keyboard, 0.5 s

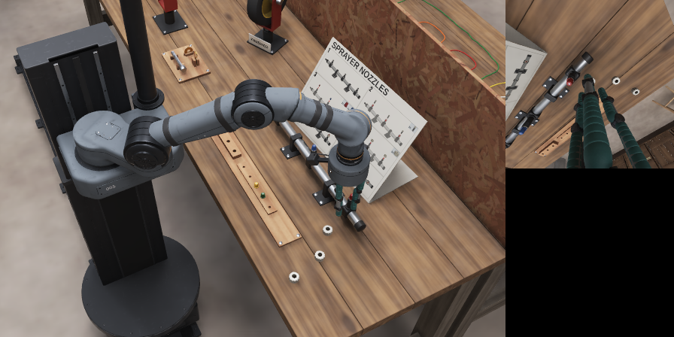R 245 1298 944, 5 100 -1, 42 -3 -91, 36. Base. Camera 1426, 0 77 64, 100 0 0

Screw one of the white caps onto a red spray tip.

> a48 f51 s65 z3
